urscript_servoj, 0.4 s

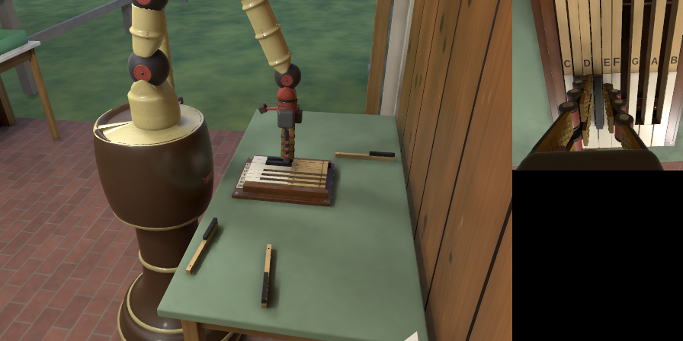R joints -14 9 39 108 0 23 5, 454 107 904, 0 0 -100, 16 -99 0, 15. Torso joints 277. Base. Camera 832 -1145 1640, -31 80 -52, 94 35 -3
servoj([-0.2462, 0.1611, 0.6860, 1.8872, -0.0039, 0.4053, 0.0884])
rq_move(227)
set_torso([0.277])
set_base([0.000, 0.000, 0.0000])

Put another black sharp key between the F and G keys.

servoj([-0.2727, 0.1865, 0.6404, 1.8273, -0.0040, 0.4918, -0.1751])
rq_move(200)
